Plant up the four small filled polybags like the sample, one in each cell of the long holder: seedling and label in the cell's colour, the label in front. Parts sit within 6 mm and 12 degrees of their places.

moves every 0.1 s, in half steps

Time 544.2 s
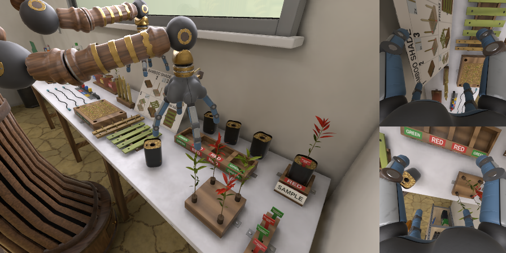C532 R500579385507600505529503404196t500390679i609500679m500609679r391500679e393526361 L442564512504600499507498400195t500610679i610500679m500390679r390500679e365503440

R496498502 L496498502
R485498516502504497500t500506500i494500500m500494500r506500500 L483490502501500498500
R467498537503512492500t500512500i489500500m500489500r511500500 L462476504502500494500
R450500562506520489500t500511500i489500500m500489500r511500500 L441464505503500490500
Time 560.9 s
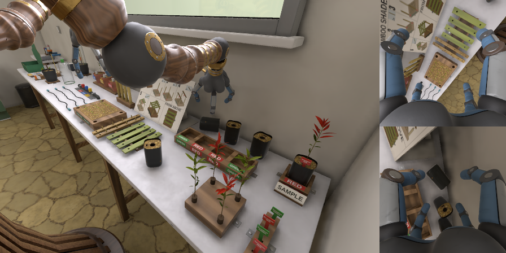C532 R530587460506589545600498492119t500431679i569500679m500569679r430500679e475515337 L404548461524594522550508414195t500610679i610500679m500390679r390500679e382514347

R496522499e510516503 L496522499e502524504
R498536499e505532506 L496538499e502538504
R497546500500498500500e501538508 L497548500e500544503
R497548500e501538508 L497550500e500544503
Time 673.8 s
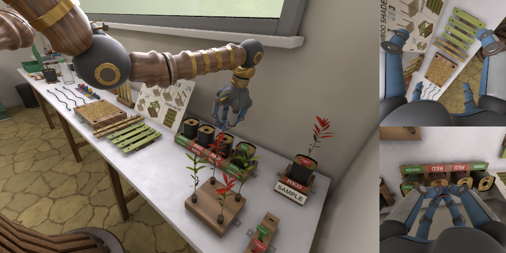C532 R537592408487599511497489599003t500488678i512499678m500511678r487500678e454521351 L404548461524595522550508414195t500610679i610500679m500390679r390500679e382514347

R499504502
R500502503
R499498502
R496498499
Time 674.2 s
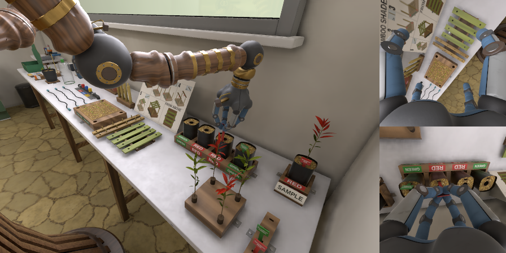C532 R538593408487599511497489599003t500488678i512499678m500511678r487500678e454520351 L404548461524595522550508414195t500610679i610500679m500390679r390500679e382514347

R495502496
R495506496
R496508499
R497508500
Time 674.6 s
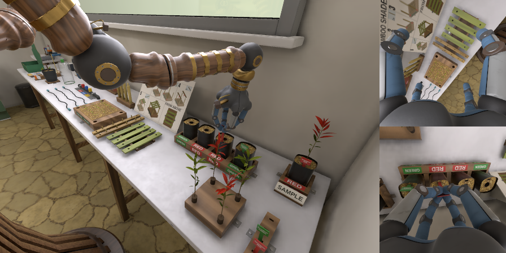C532 R537594408487599511497489599003t500488678i512499678m500511678r487500678e454521350 L404548461524595522550508414195t500610679i610500679m500390679r390500679e382514347

R497508500
R497510500
R496510499500502500500
R496508499
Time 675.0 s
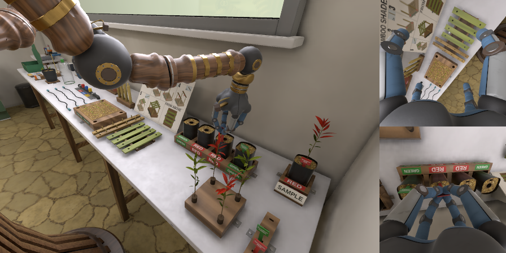C532 R537597408487598511498489599003t500488678i512499678m500511678r487500678e454521350 L404548461524595522550508414195t500610679i610500679m500390679r390500679e382514347

R496508499501502498500
R497508500501504498500t499511493i486504492m505484490
R497508500
R497508500500502500500
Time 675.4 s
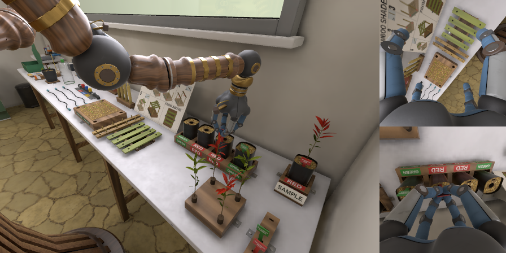C532 R537599408487598512500488599003t500488678i512499678m500511678r488500678e454521350 L404548461524595522550508414195t500610679i610500679m500390679r390500679e382514347

R496510499500502500500
R496508499500502500500
R496508499500502500500
R497508500500502500500
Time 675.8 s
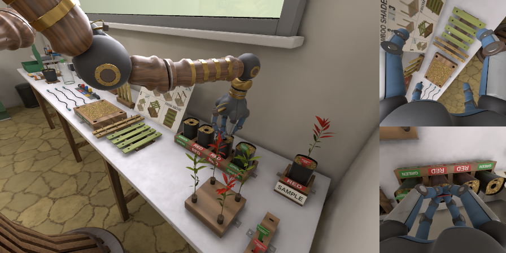C532 R537602408487598512502488599003t500488678i512499678m500511678r488500678e454521350 L404548461524595522550508414195t500610679i610500679m500390679r390500679e382514347

R497508500500502500500
R496508502501502498500
R496508499501502498500
hold
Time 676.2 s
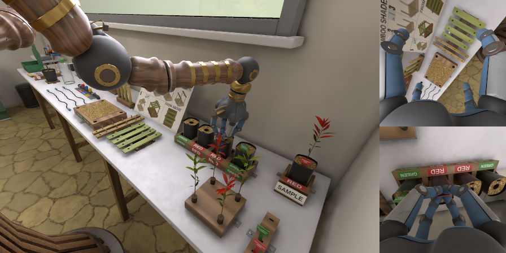C532 R537604408487598512503488599003t500488678i512499678m500511678r488500678e454521350 L404548461524595522550508414195t500610679i610500679m500390679r390500679e382514347

hold
R497496500
hold
Rt500507496i491503495m503490494r509497495
Rt500501499i498500499m501498499r502500499
Rt500499500i501500500m500501500r499500500
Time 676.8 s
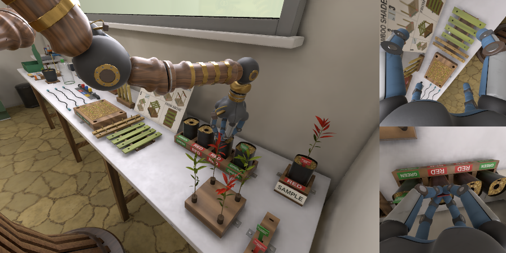C532 R537604408488598512503488599005t500487678i513499678m499512679r487500678e454521350 L404548461524595522550508414195t500610679i610500679m500390679r390500679e382514347

Rt500499500i502500500m500501500r499500500
Rt500498500i502501500m501502500r498500500
Rt500498499i503501499m501502499r498499499
Rt500492500i508501500m501510500r492499500
Ri508501501m501510500r492499501
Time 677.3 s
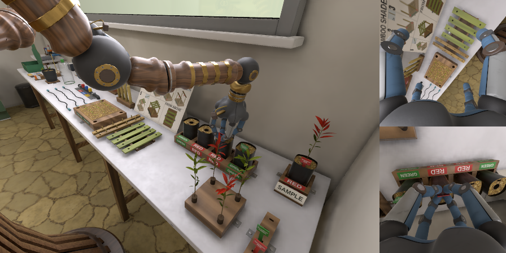C532 R537604408488598512503488599013t500483678i517499677m500515678r483500677e454521350 L404548461524595522550508414195t500610679i610500679m500390679r390500679e382514347

Rm500508501r494500501
Rm500503501
hold
hold
R497478500t500495500i505500500m500504499r495500500
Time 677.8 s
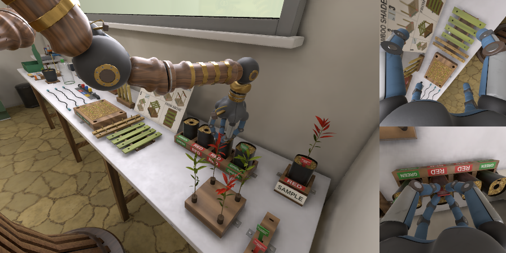C532 R537604408488598512503488599026t500478678i523500679m500523679r477500678e454521350 L404548461524595522550508414195t500610679i610500679m500390679r390500679e382514347

R498456499t500492500i507500500m500507499r493500500
R503436490499500494500m500506500
R510424477500500487500t500497501
R523420457500500480500
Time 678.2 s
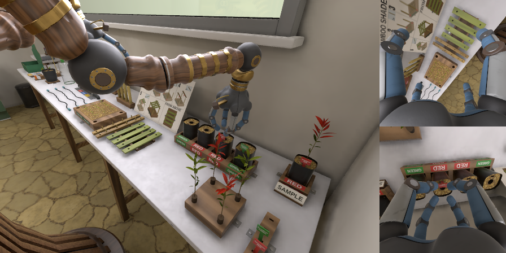C532 R539592406493599513503488599039t500470678i529500679m500529679r471500678e451523348 L404548461524595522550508414195t500610679i610500679m500390679r390500679e382514347

R533424440501500476500
R537434428502502471500
R539442422500502470500e472522464
R543448417500500470500
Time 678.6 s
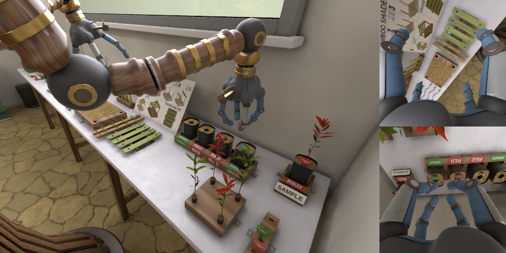C532 R548577391513598514501486599039t500471679i529500679m500529679r471500679e445529339 L404547461524595522550508414195t500610679i610500679m500390679r390500679e382514347

R543454414499500472500
R541462410498500476500
R540468407500500480500
R537476402499500484500
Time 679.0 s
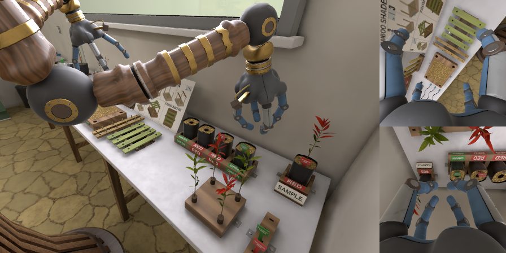C532 R558568372531594514498486599039t500471679i529500679m500529679r471500679e442532330 L404548461524595522550508414195t500610679i610500679m500390679r390500679e382514347

R532484399498500489500
R526494397
R520504397498500499500
R510516397496498505500
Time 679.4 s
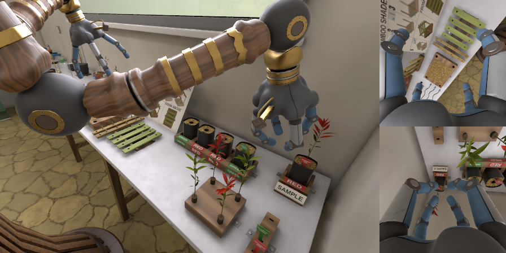C532 R565567349535593513497487599039t500471679i529500679m500529679r471500679e442533324 L404548461524595522550508414195t500610679i610500679m500390679r390500679e382514347

R499528399496498512500
R489540406497498518500
R478550413495498519500
R467558422496498522500
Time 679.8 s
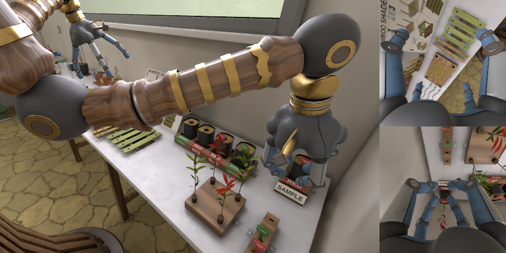C532 R563576328523597512496489599039t500471679i529500679m500529679r470500679e445533321 L404548461524595522550508414195t500610679i610500679m500390679r390500679e382514347

R459564429495500526500
R452570438494500528500
R449572448495498526500
R449570458496498525500
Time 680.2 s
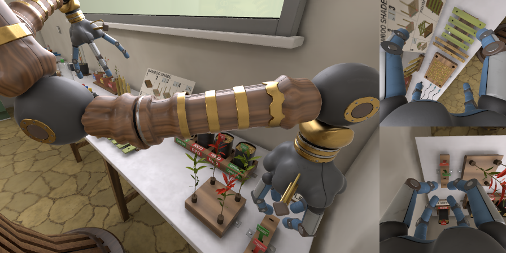C532 R553592314504600509497491600039t500471679i529500679m500529679r470500679e447533318 L404548461524595522550508414195t500610679i610500679m500390679r390500679e382514347

R454566468497498520500
R469554481498498513500
R482538491498500506500e507498508
R492518497
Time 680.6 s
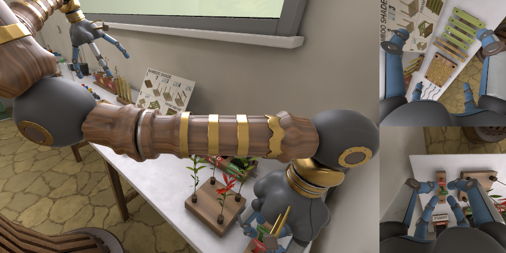C532 R546605309492599507497492600039t500471679i529500679m500529679r470500679e448533317 L404548461524594522550508414195t500610679i610500679m500390679r390500679e382514347

hold
hold
hold
R497518500t500504499i498500500m500497500r502500500
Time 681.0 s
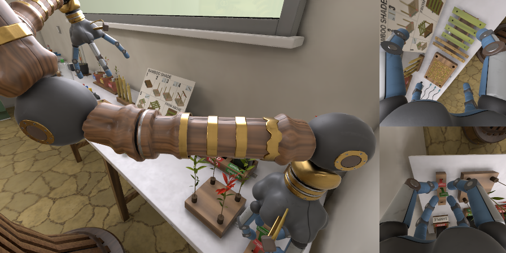C532 R546606309492599507497493600039t500471679i529500679m500529679r471500679e448533318 L404548461524595522550508414195t500610679i610500679m500390679r390500679e382514347

R497540500t500506499i495500500m500495500r504500500
R497546500t500505500
R498540499t500504500i495500500m500495500r504500500
R498528499t500504500i495500500m500495500r504500500
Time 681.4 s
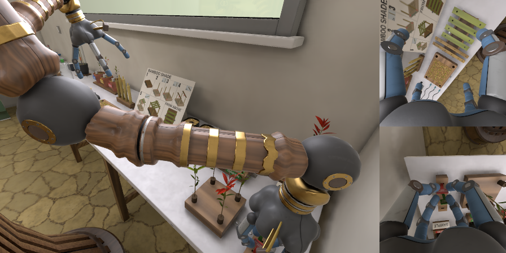C532 R546616309492599507497493600027t500477679i524500679m500524679r475500679e449532318 L404548461524595522550508414195t500610679i610500679m500390679r390500679e382514347

R497516500t500505500i495500500m500495500r504500500
R497506500t500504500i495500500m500495500r505500500
Rt500504500i495500500m500495500r505500500
Rt500505500i495500500m500494500r505500500
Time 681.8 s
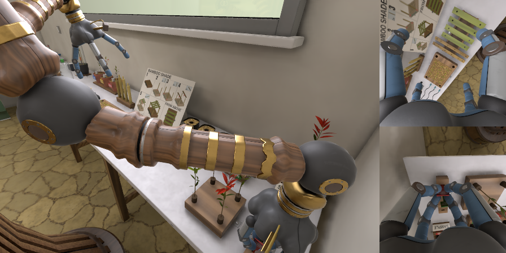C532 R546618309492599507497493600016t500483679i518500679m500518679r480500679e449532317 L404548461524595522550508414195t500610679i610500679m500390679r390500679e382514347

Ri494500500m500494500r505500500
Rt500505500i494500500m500494500r505500500
Rt500505500i494500499m500494499r505500500
Rt500505500i499500499m500499499r506500500
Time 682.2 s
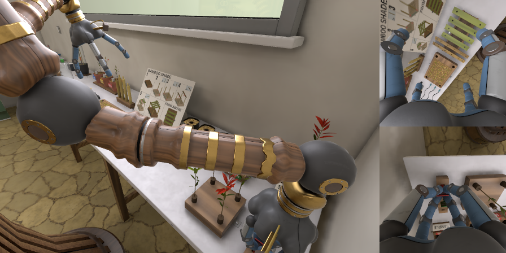C532 R546617309492599507497493600006t500488680i514500680m500513680r484500680e449532317 L404548461524595522550508414195t500610679i610500679m500390679r390500679e382514347

Rt500502498i494501497m500494497r505500497
Rt500506495i487501493m501487492r511499493
Rt500510493i481500489m501480489r516499489
Rt500512493i482501489m501481489r516499490
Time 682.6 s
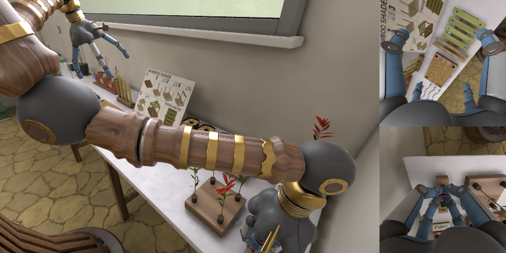C532 R546618309492599507497493600003t500488678i512499679m499511679r487500678e449532317 L404548461524595522550508414195t500610679i610500679m500390679r390500679e382514347

hold
Rm502483490
hold
R497494500r514499491
R498482499
R498468499
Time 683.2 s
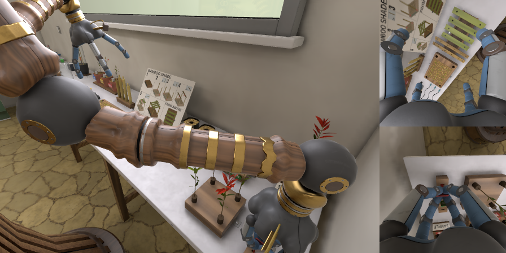C532 R546616309492599507497493600003t500488678i511499678m499511679r487500678e449532317 L404548461524595522550508414195t500610679i610500679m500390679r390500679e382514347

R500452497
R501440498
R508428506499500494500
R516420515500500490500i484502490m503483489r514498491
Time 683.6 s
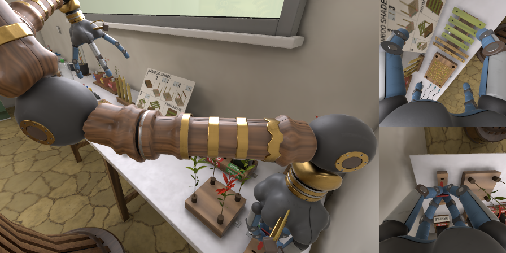C532 R548604309495600507497493600003t500488678i511499678m499511679r487500678e448533318 L404548461524595522550508414195t500610679i610500679m500390679r390500679e382514347

R527414528501500486500
R536414542501500483500
R539418557500502480500
R538426569500502480500
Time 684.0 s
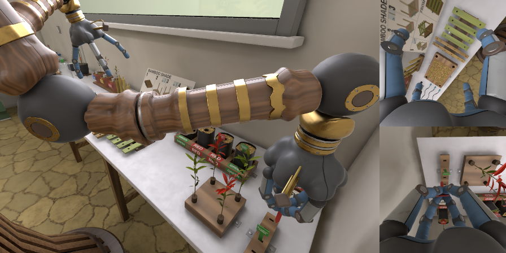C532 R556586318508599507497493600003t500488678i511499678m499511678r487500678e447532320 L404548461524595522550508414195t500610679i610500679m500390679r390500679e382514347

R535436579500500480500
R530446586502500481500
R521456594501502483500i484503490m504484490r514497492
R514464601501502486500
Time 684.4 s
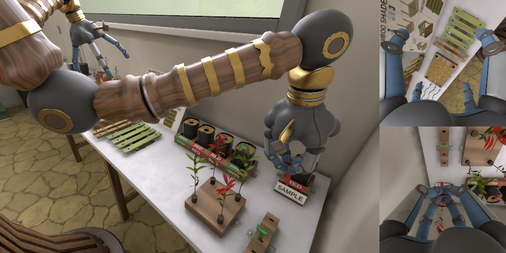C532 R563574337521598507497494600003t500488678i511499678m499511678r487500678e447532325 L404548461524595522550508414195t500610679i610500679m500390679r390500679e382514347

R506474605501500488500
R497484606500500490500e495494534
R486492608500500493500e492494534
R479496607501500496500e493494532
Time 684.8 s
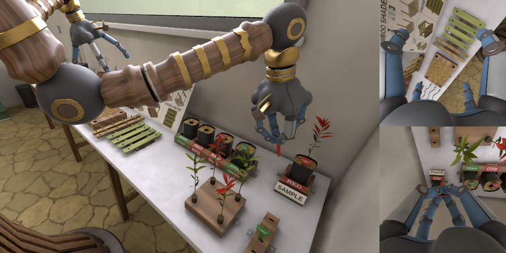C532 R564570360528596507497494600003t500488678i511499678m499511678r487500678e446531331 L404548461524595522550508414195t500610679i610500679m500390679r390500679e382514347

R471500604
R464504601499500502500
R458508599498500506500
R452512596498500509500
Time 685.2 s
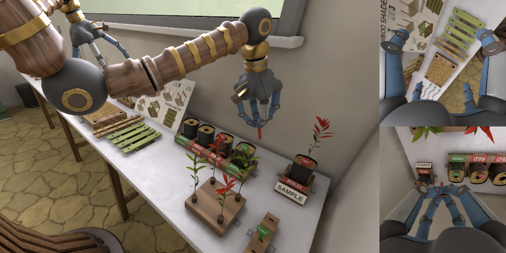C532 R557572383527596505498495600003t500488678i511499678m499511678r487500678e445529338 L404548461524595522550508414195t500610679i610500679m500390679r390500679e382514347

R446512594499500512500
R439514590499500514500
R435514586499500517500t500512492m505484490r514496491
R430516582499500517500
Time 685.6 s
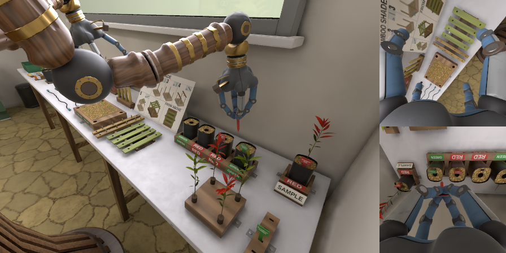C532 R544575403516599504498496600003t500488678i511499678m499511678r487500678e445526346 L404548461524595522550508414195t500610679i610500679m500390679r390500679e382514347

R428516578499500517500
R424516573498500519500
R422518566499500517500t500512493r513495492e491484538
R425520559501500516500e487488533
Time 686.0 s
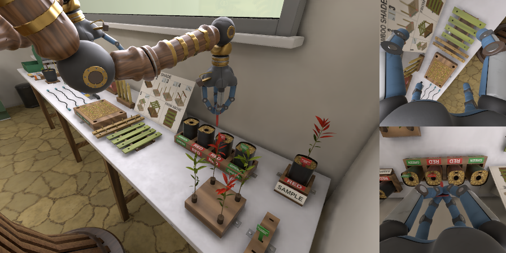C532 R528580419504600503499497600003t500488678i511499678m499511678r487500677e443524353 L404548461524595522550508414195t500610679i610500679m500390679r390500679e382514347

R441526541499500512500
R460532523500500507500
R480530510
R493524500
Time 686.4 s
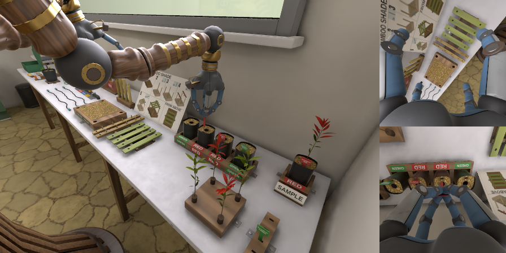C532 R518586426498600502499498600003t500488678i511499678m499511678r487500677e441523355 L404548461524595522550508414195t500610679i610500679m500390679r390500679e382514347

R497512498
hold
hold
Ri484504490m506484490
hold
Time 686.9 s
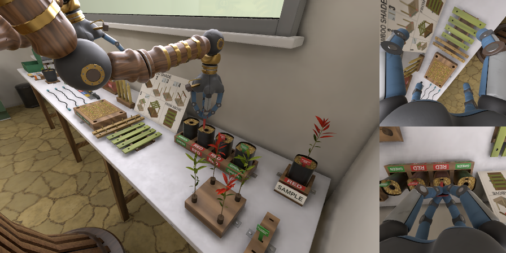C532 R518588425498600502499498600003t500488678i511499678m499511678r487500677e441523355 L404548461524595522550508414195t500610679i610500679m500390679r390500679e382514347

R498504499500500503500
R498508499502500504500
R498508499503500502500
R497508498
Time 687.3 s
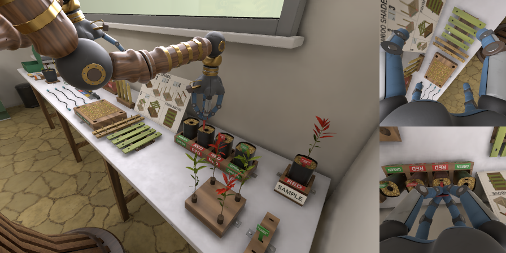C532 R518590425496600504499496600003t500488678i511499678m499511678r487500677e442523355 L404548461524595522550508414195t500610679i610500679m500390679r390500679e382514347

R497510498
R497510498
R497506500t500513492m507484490r512495493
R499504502
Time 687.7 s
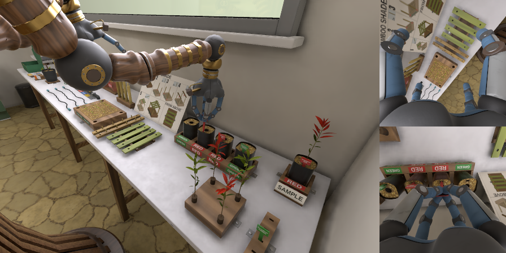C532 R518592425495600504499496600003t500488678i511499678m499511678r487500677e442523354 L404548461524595522550508414195t500610679i610500679m500390679r390500679e382514347

R500502503
hold
R496498499
R495502496
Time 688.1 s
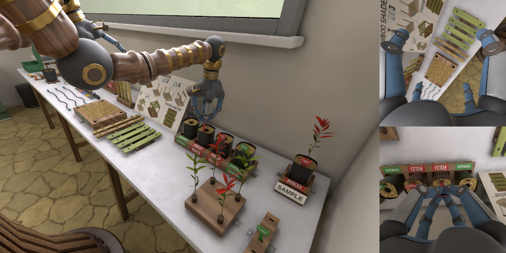C532 R519593426495600504499496600003t500488678i512499678m500511678r487500678e442523355 L404548461524595522550508414195t500610679i610500679m500390679r390500679e382514347

R495506496
R496508499
R497510500
R497510500
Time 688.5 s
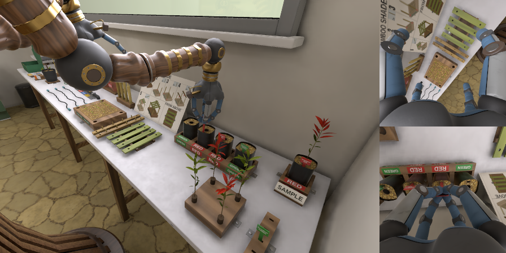C532 R518595425495600504499496600003t500488678i512499678m500511678r487500678e442523354 L404548461524595522550508414195t500610679i610500679m500390679r390500679e382514347

R498508499
R497508498
R497510498r512494493
R496510499
